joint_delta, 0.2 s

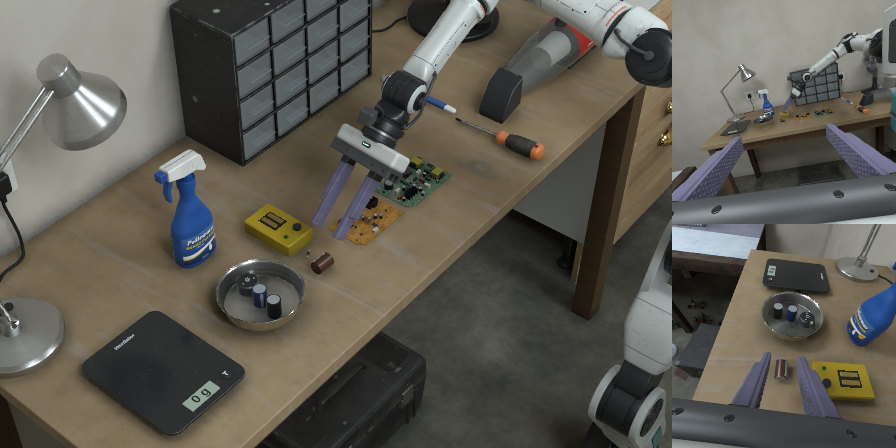R joints 32 103 -58 101 -89 18 9, 484 -582 88, 71 -5 -70, -7 -100 0, 40. L joints 26 41 -10 106 -59 75 -59, 436 108 250, 4 -99 -13, -100 -3 -6, 128. Torso joints 322. Camera 1548 348 1381, -56 -48 -67, -64 77 -1

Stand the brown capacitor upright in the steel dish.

R501513461508547445441500
